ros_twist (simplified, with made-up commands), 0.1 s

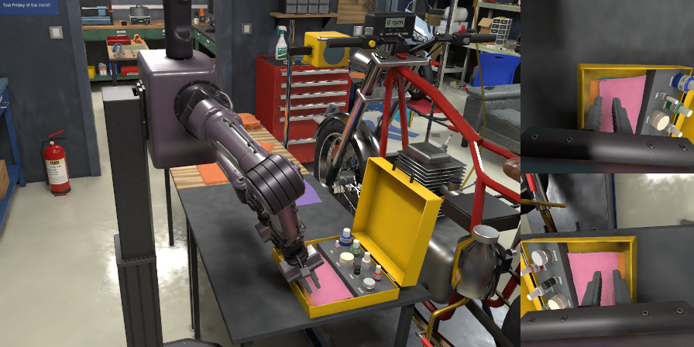R 346 -303 68, 44 0 -90, -90 1 -44, 16. L 349 -99 68, 44 -1 -90, 90 -1 44, 15. Base. Camera -148 -1233 897, 30 85 -42, 95 -32 2

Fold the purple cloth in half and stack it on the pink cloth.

right_twist: {linear: {x: 0.020, y: 0.007, z: 0.042}, angular: {x: -0.01, y: 0.41, z: 0.00}}
right_gripper: {position: 0.032}
left_twist: {linear: {x: 0.018, y: 0.011, z: 0.043}, angular: {x: 0.05, y: 0.39, z: -0.01}}
left_gripper: {position: 0.033}
cmd_vel: {linear: {x: 0.000, y: 0.000}, angular: {z: 0.00}}
